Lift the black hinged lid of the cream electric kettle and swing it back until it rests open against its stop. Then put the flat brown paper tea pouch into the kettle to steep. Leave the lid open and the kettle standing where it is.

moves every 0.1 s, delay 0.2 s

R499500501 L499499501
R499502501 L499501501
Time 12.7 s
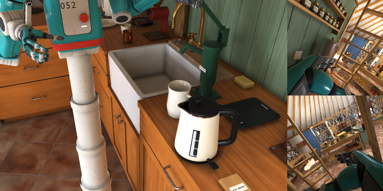C533 R455561392597517481481502402064t510492581i514569582m503570583r492570580l481569568e398590447 L543558477492516402400504508063t510508581i514431582m503430583r492430580l481431568e484580528

R499506501e504509502 L499507501e500507500
R499513501e507517502 L498513501e500514500
R499519501e507523503 L499519501e500519500
R499524501e506524506 L499524501e498522499
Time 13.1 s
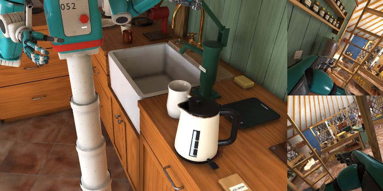C533 R455563392597518481481503402064t510492581i514569582m503570583r492570580l481569568e398591448 L543560477492516402400503508063t510508581i514431582m503430583r492430580l481431568e484581528

R498526501e504524506 L499526501e497523498
R498523500e503523503 L499523501e499522499
R499521500e504522501 L499520501e500521500
R499520501e504522501 L498520501e500520500
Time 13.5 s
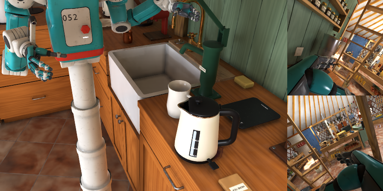C533 R455573392597517481481503402064t510492581i514569582m503570583r492570580l481569568e401601450 L543570477492516402400504508063t510508581i514431582m503430583r492430580l481431568e483590527

R499520501e503522501 L498520500e500520500
R499520501e503522501 L499520501e500520501
R499520501e503522500 L499520501e501520501
R498520501e503522500 L499520501e500521500
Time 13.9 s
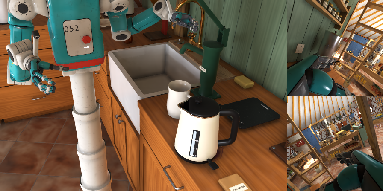C533 R455582392597517481481503402064t510492581i514569582m503570583r492570580l481569568e402610451 L543579477492516402400503508063t510508581i514431582m503430583r492430580l481431568e483599527

R498521501e503522501 L499521501e500521500
R499521501e503522501 L499521501e500521500
R499520501e504522500 L499520501e500521500
R499515500e506521497 L499515501e502519502
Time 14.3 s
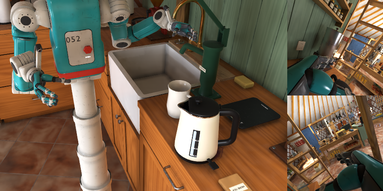C533 R455591392597517481481503402064t510492581i514569582m503570583r492570580l481569568e404620451 L543588477492516402400503508063t510508581i514431582m503430583r492430580l481431568e483608527

R499508500e506515496 L498508501e503513502
Re504507498 Le501505501
L499500500
hold
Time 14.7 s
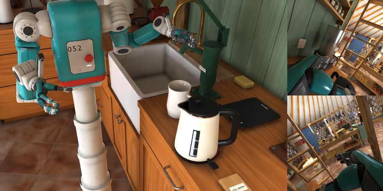C533 R455597392597518481481503402064t510492581i514569582m503570583r492570580l481569568e406628450 L543593477492516402400503508063t510508581i514431582m503430583r492430580l481431568e483615528

hold
L498502497502499495500
L498504493505498491500
L499505490507498487500
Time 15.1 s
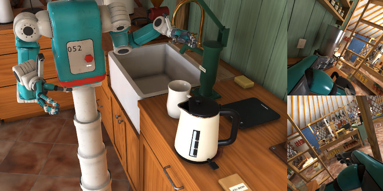C533 R455597392597518481481503402064t510492581i514569582m503570583r492570580l481569568e406628450 L543594477493516402400504508063t510508581i514431582m503430583r492430580l481431568e484615528

L499506489508498485500
L499507488508498484500
L499507488508497484500
L499507488508497484500
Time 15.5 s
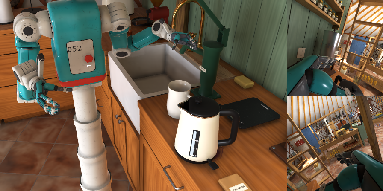C533 R455597392597518481481503402064t510492581i514569582m503570583r492570580l481569568e406628450 L543596473500527404403523507063t510508581i514431582m503430583r492430580l481431568e483618525

L499507488508497485500
L498507488508497485500
L498506488508497484500
L499506488508498484500
